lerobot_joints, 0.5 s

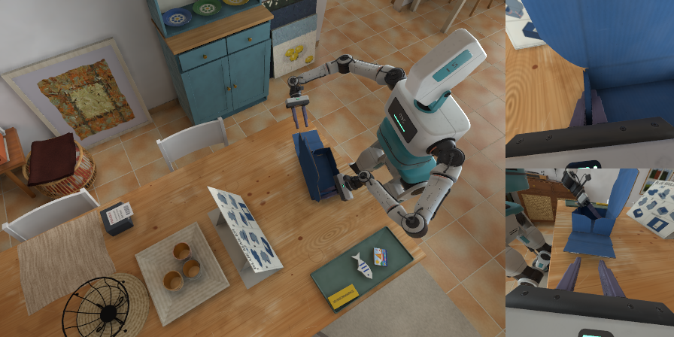R joints 52 61 -67 62 -37 82 -106, 474 -299 63, 1 89 -46, 100 -1 1, 44. L joints 66 43 -102 120 5 -71 103, 524 137 25, 79 -8 -61, 0 -99 13, 9. Torso joints 306. Base. Camera 976 694 1429, -10 -49 -86, -97 22 -1
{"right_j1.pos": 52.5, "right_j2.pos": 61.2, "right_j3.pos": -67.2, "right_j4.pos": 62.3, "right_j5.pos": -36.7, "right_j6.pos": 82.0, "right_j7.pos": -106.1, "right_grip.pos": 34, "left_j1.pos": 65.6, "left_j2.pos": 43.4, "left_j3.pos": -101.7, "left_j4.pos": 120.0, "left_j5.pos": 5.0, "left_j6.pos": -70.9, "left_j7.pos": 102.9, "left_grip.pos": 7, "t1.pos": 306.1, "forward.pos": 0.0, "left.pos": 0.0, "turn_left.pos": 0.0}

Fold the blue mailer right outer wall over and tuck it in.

{"right_j1.pos": 49.2, "right_j2.pos": 57.2, "right_j3.pos": -69.7, "right_j4.pos": 72.8, "right_j5.pos": -38.8, "right_j6.pos": 67.2, "right_j7.pos": -102.5, "right_grip.pos": 0, "left_j1.pos": 67.0, "left_j2.pos": 41.9, "left_j3.pos": -103.3, "left_j4.pos": 119.5, "left_j5.pos": 5.9, "left_j6.pos": -73.3, "left_j7.pos": 101.0, "left_grip.pos": 0, "t1.pos": 306.7, "forward.pos": -0.1, "left.pos": 0.0, "turn_left.pos": 0.0}
